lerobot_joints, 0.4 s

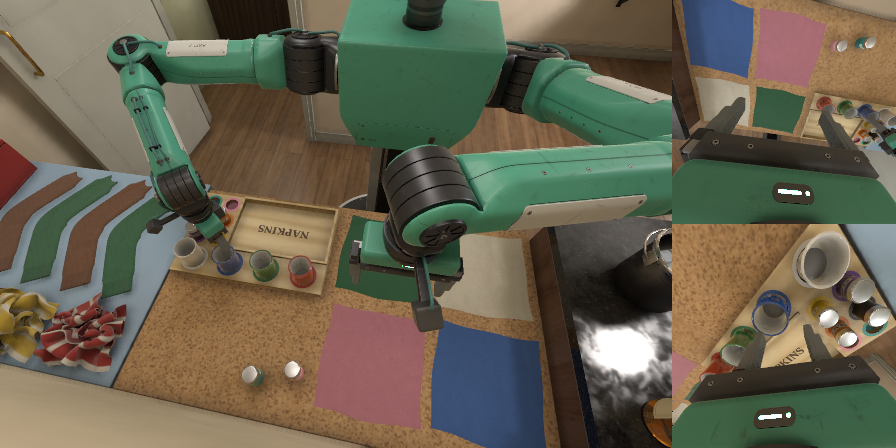R joints 105 83 -115 123 86 -80 76, 434 -428 122, 0 1 -100, -60 -80 -1, 56. L joints 112 16 -91 85 -69 97 -110, 578 3 375, 0 0 -100, 0 -100 0, 110. Torso joints 627. Base. Camera 762 -43 817, -51 -12 -85, -18 98 -3
{"right_j1.pos": 104.5, "right_j2.pos": 83.1, "right_j3.pos": -114.5, "right_j4.pos": 122.5, "right_j5.pos": 86.4, "right_j6.pos": -80.1, "right_j7.pos": 75.9, "right_grip.pos": 51, "left_j1.pos": 111.9, "left_j2.pos": 16.3, "left_j3.pos": -90.6, "left_j4.pos": 85.2, "left_j5.pos": -69.5, "left_j6.pos": 97.1, "left_j7.pos": -109.9, "left_grip.pos": 100, "t1.pos": 626.5, "forward.pos": 0.0, "left.pos": 0.0, "turn_left.pos": 0.0}

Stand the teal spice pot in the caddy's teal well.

{"right_j1.pos": 104.3, "right_j2.pos": 68.9, "right_j3.pos": -115.2, "right_j4.pos": 112.6, "right_j5.pos": 90.5, "right_j6.pos": -76.1, "right_j7.pos": 74.7, "right_grip.pos": 51, "left_j1.pos": 112.0, "left_j2.pos": 16.3, "left_j3.pos": -90.6, "left_j4.pos": 85.3, "left_j5.pos": -69.4, "left_j6.pos": 97.1, "left_j7.pos": -109.8, "left_grip.pos": 100, "t1.pos": 626.5, "forward.pos": -0.1, "left.pos": 0.1, "turn_left.pos": 0.0}
